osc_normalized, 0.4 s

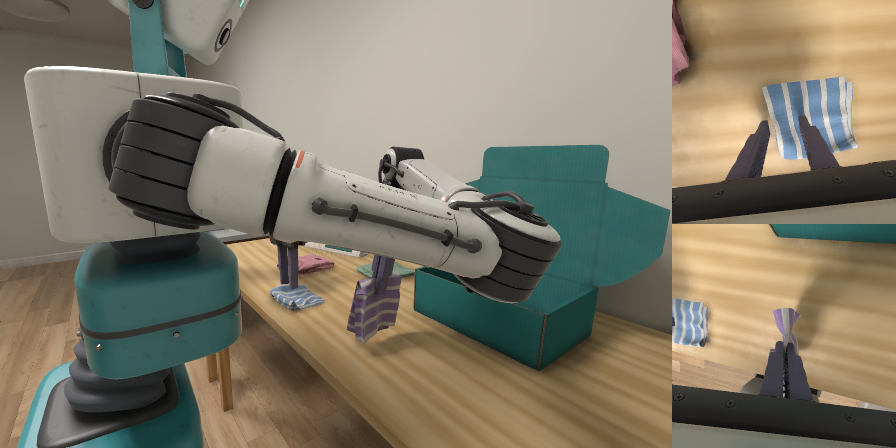R 436 -35 136, 0 24 -97, 3 -97 -24, 3. L 393 325 36, 0 -5 -100, 9 -99 5, 44. Base. Camera 3 -558 405, 52 83 -20, 85 -53 0

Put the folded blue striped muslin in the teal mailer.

[0.000, 0.000, 0.000, 0.000, 0.000, 0.000, 0.99, 0.005, -0.013, -0.057, -0.001, 0.003, 0.010, 0.21, 0.000, 0.000, 0.000]
